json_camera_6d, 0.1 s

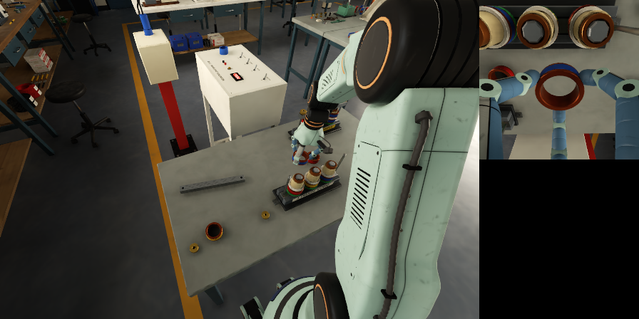R 229 -14 738, -1 65 76, -99 -8 5, 52, tips 0 -34 146, 30 18 146, -29 17 146. Base. Camera 709, 0 -65 -76
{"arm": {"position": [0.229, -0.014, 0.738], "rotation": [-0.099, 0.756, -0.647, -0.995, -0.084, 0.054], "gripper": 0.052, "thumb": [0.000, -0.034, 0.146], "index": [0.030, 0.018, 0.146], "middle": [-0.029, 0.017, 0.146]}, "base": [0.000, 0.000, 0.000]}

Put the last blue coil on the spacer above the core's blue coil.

{"arm": {"position": [0.280, -0.017, 0.726], "rotation": [-0.100, 0.755, -0.648, -0.995, -0.080, 0.061], "gripper": 0.038, "thumb": [0.000, -0.022, 0.142], "index": [0.016, 0.008, 0.141], "middle": [-0.014, 0.008, 0.141]}, "base": [0.000, 0.000, 0.000]}
